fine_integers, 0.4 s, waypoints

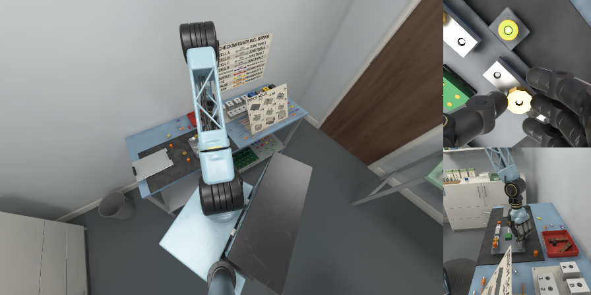R 453 -507 84, 0 0 -100, 23 -97 0, 23, tips 0 -22 175, 30 18 177, 0 25 179, -30 18 177. Base. Camera -24 141 968, 28 -50 -82, -87 -50 0
45277,-50749,8375,-31173,-3669,-7,2327,0,-2192,17517,3034,1762,17715,0,2464,17900,-3034,1778,17697,0,0,0

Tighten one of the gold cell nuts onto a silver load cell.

45367,-50859,8359,-29842,9957,66,868,0,-1537,17311,3034,1752,17719,0,1515,17629,-3034,1804,17703,6,-9,2
